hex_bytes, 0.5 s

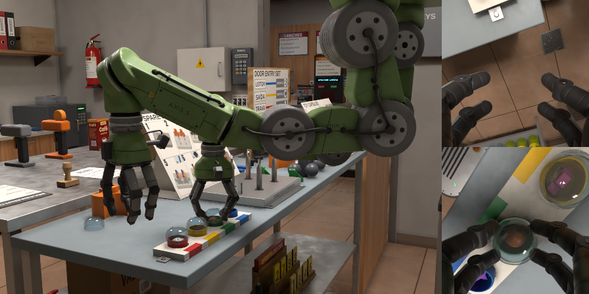R -24 339 1112, -1 100 -1, -98 -1 -19, 32, tips 19 -24 146, 18 23 145, -18 23 145, -18 -25 145. L -173 244 833, 0 100 0, 66 0 -76, 54, tips 19 35 146, 18 -35 147, -18 -34 146, -18 34 146. Base. Camera 1241, 0 15 99, 100 2 0

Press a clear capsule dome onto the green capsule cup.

80C811759800800800DEA8008008008008008008008008008008008007F87F580880080080092D800800800800800800800800800800800800800800800
